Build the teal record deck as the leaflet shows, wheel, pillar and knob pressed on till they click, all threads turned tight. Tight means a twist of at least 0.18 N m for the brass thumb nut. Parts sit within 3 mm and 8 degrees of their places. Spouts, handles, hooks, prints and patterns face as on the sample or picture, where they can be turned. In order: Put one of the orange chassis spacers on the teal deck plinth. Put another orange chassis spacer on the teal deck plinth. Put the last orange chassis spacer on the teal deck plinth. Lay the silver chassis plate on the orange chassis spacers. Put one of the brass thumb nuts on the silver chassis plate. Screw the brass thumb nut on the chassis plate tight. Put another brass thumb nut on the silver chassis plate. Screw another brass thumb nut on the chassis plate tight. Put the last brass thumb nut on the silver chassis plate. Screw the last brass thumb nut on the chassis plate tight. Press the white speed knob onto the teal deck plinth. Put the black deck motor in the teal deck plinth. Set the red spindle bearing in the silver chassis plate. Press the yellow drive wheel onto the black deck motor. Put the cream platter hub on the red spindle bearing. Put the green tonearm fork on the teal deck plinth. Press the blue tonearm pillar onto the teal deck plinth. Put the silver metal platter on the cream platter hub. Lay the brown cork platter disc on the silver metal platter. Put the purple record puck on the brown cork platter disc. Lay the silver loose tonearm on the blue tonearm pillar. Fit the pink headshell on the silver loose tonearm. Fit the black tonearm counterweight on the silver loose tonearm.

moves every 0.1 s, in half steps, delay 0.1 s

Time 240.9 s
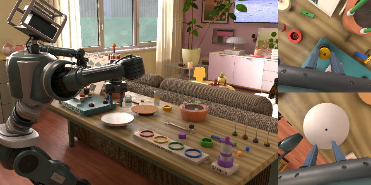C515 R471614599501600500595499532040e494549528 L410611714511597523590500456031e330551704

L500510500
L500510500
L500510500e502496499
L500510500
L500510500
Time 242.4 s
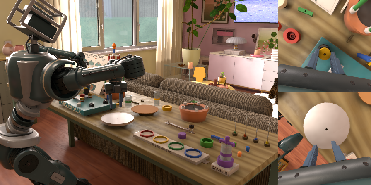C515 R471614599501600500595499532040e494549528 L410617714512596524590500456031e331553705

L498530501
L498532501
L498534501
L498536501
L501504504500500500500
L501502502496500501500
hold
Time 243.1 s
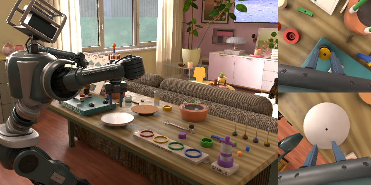C515 R471614599501600500595499532040e494549528 L411617714512596524590500456031e330553705

R500500500 L500504500
hold
hold
L500500500
hold
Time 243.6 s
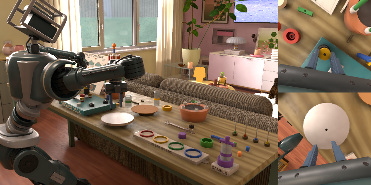C515 R471614599501600500595499532040e494549528 L410617714511597523590500456031e330553705

hold
hold
hold
L500500500500500500510
hold
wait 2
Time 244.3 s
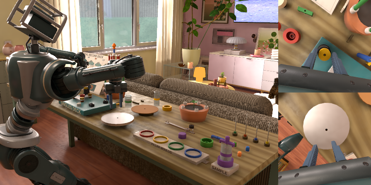C515 R471614599501600500595499532040e494549528 L410617714511597523590500456041e330553705

L500492500
L500476500499500502500
L501474502
L502488508
L503498512
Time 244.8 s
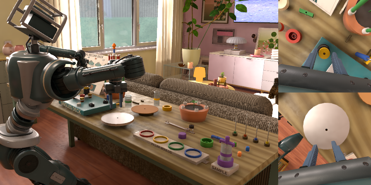C515 R471614599501600500595499532040e494549528 L411613714510597522590501456041e331552704

hold
hold
hold
L500500500500500500468
hold
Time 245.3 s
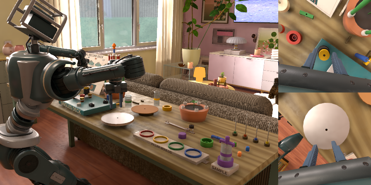C515 R471614599501600500595499532040e494549528 L411613716510597522590501456036e331552704

hold
hold
hold
hold
L500504500
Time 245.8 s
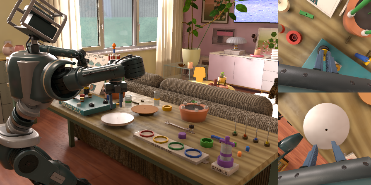C515 R471614599501600500595499532040e494549528 L411613716510597522590501456008e331552704

L500508500501500498500
L500510500
L500510500
L500512500
L500516500
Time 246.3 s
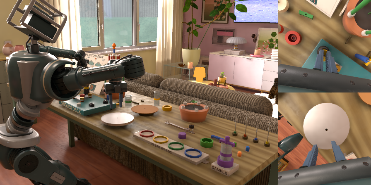C515 R471614599501600500595499532040e494549528 L411614716512596524590500456008e330552704

L500520500
L500524500
L498528499
L498534499
L498538501
L498542499
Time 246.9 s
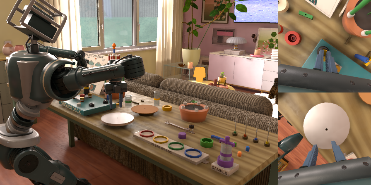C515 R471614599501600500595499532040e494549528 L411614716512596525590500456008e330553705

L498546499
L498550499
L501504502498500501500
hold
hold
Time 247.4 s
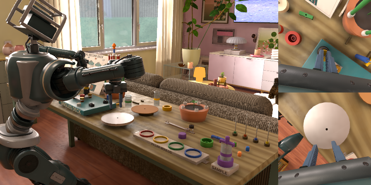C515 R471614599501600500595499532040e494549528 L411614716512596525590500456008e330553705

L499504498498500501500
hold
hold
R500502500 L497502497499500502500
L497500497
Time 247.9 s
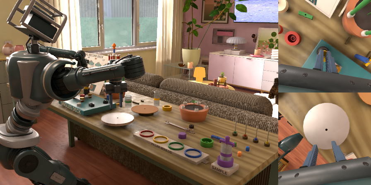C515 R471614599501600500595499532040e494549528 L411614716512596524590500456008e331553705

hold
hold
hold
L500476500500500500540
L497454505500500500540
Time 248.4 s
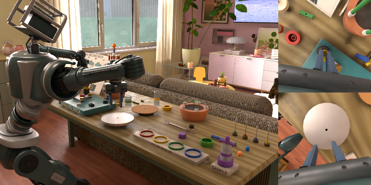C515 R471614599501600500595499532040e494549528 L411614715511597523590501456009e330552704

L485450529496500501540
L470462556492500502540
L456480580489502505540
L448496593488504508534
L446510598488502508500e494504500
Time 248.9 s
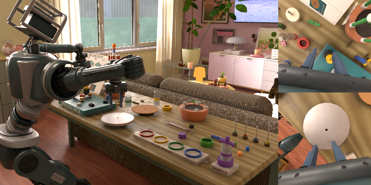C515 R471614599501600500595499532040e494549528 L403604729509598517589500455053e325552704

L444518598488502508500
L446524598488504508500
L449532595489504507500
L453538587491502506500
L458540574493502506500
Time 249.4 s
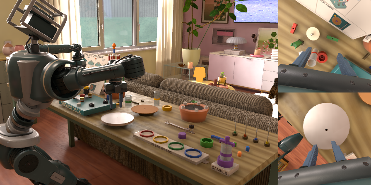C515 R471614599501600500595499532040e494549528 L388610756502600504588500453074e332556705

L472544549495502504500
L486542526
L497526511501500502500
hold
L500502500500500500500
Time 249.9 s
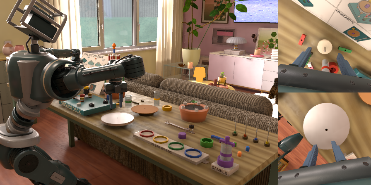C515 R471614599501600500595499532040e494549528 L383619765500600500588500452074e337559706

hold
hold
L499518498
L499536498
L499542498
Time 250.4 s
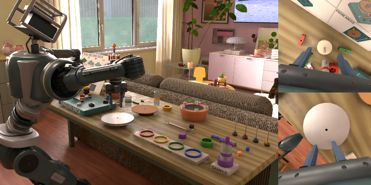C515 R471614599501600500595499532040e494549528 L383622765500600500588500452074e337561706

L500538500
L500532500
L500528500
L500522500
L500516500
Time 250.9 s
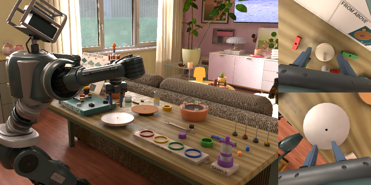C515 R471614599501600500595499532040e494549528 L383631765500600499588500452074e338565707

L500508500
hold
L500500500
hold
L500500500500500500472
hold
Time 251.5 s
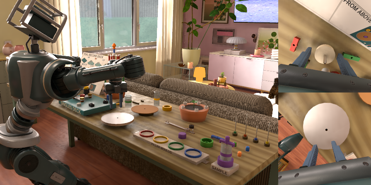C515 R471614599501600500595499532040e494549528 L383633765500600500588500452072e338565707

hold
hold
hold
hold
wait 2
L500474500500500500490
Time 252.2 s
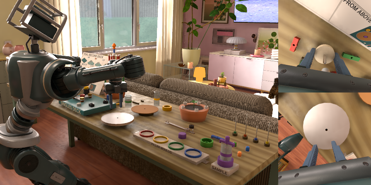C515 R471614599501600500595499532040e494549528 L383633765500600500588500452052e338565707

L501444498
L505418486e484458496
L509406471
L517406448500498500500
L524416427
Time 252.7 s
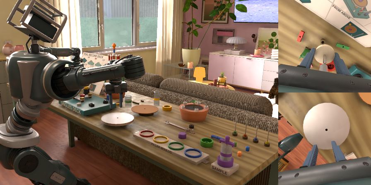C515 R471614599501600500595499532040e494549528 L385612758500600500588500452052e332555705

L531442407498498501500
L537470393
L539492386498498501500
L538502382
L538508382498498501500
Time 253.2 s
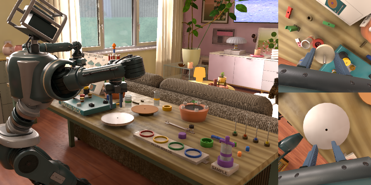C515 R471614599501600500595499532040e494549528 L394603729500600501589501454052e324552703

L538510382498496501500e508488500
L540514381
L541516383
L537520391498498501500
L532524402
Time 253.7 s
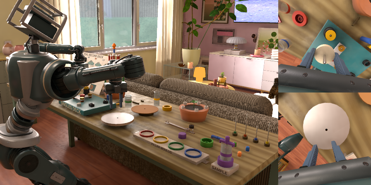C515 R471614599501600500595499532040e494549528 L405607698499600501590501456052e331550704

L524532429
L516536458
L507524481e511500501
hold
L500500500
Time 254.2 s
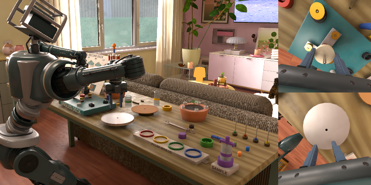C515 R471614599501600500595499532040e494549528 L408613687499600500590501456052e337550705

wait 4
L499500502
hold
L500500500
hold
hold
L500502500
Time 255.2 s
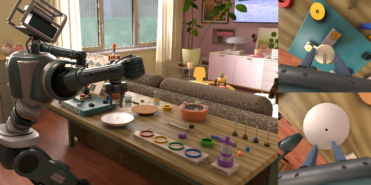C515 R471614599501600500595499532040e494549528 L408613688499600500590501456052e336550705

L500506500
L501510498
L501510498
L500510500
L500510500
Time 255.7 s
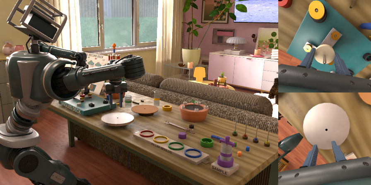C515 R471614599501600500595499532040e494549528 L409616687499600500590501456052e337551705

L500510500
L500510500
L500510500
L499510498
L499510498
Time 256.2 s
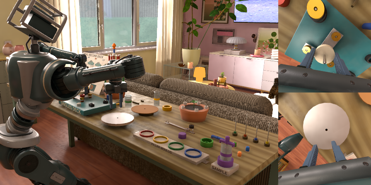C515 R471614599501600500595499532040e494549528 L409619687499600500590501456052e337552705

L500510500
L500508500
L500508500
L500510500
L500510500
